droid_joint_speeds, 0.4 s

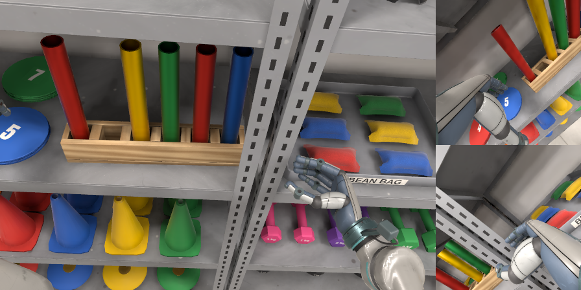R joints 115 81 66 113 12 -25 5, 548 -145 146, 0 100 0, 100 0 -1, 47, tips 15 16 122, 21 78 123, 4 78 123, -13 79 120, -28 81 107. L joints 165 93 73 125 26 155 159, 342 363 193, 0 0 -100, -95 -32 0, 93, tips 15 10 122, 21 -103 119, 4 -105 123, -13 -106 119, -28 -102 98. Torso joints 711. Camera 108 -127 693, 61 20 -77, 40 -91 8

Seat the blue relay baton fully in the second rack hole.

[-0.44, -0.86, 0.29, -1.25, 0.51, -0.99, 0.14, 0.49, 0.000, 0.000, 0.000, 0.000, 0.000, 0.000, 0.000, 0.000, 0.000, 0.000, 0.000, 0.000, 0.000, 0.000, 0.000, 0.00, 0.00, 0.01, 0.01, -0.01, 0.01, -0.01, 0.00, 0.000, 0.000, 0.000, 0.000, 0.000, 0.000, 0.000, 0.000, 0.000, 0.000, 0.000, 0.000, 0.000, 0.000, 0.000, 0.001]
